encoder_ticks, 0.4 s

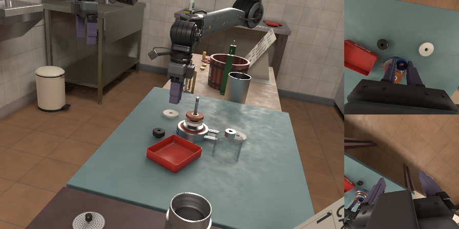R joints -8 8 -14 116 18 -107 28, 370 -211 240, 0 0 -100, -50 -87 0, 94. L joints -8 1 -23 95 33 -86 90, 355 145 111, 0 0 -100, -98 -18 0, 29. Torso joints 710. Camera 1213 515 492, -83 -36 -43, -45 89 12
1961,2134,1892,3365,2250,828,2361,94,1954,2060,1792,3125,2420,1068,3076,29,710

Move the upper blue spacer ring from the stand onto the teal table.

1961,2133,1892,3366,2250,827,2361,94,1978,1975,1860,2921,2323,1240,3111,24,710
